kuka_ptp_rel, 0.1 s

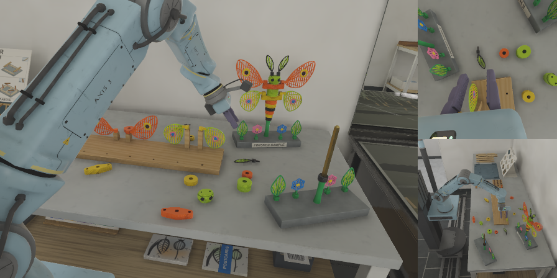R joints 32 42 23 86 -79 69 -92, 612 -285 148, 2 -57 -82, -100 -5 1, 35. Torso joints 491. Base. Camera -126 -317 464, 88 13 -45, 16 -99 4

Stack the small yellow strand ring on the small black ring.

PTP_REL {A1 -2.55, A2 1.22, A3 0.16, A4 -1.86, A5 -0.18, A6 1.16, A7 -0.65}
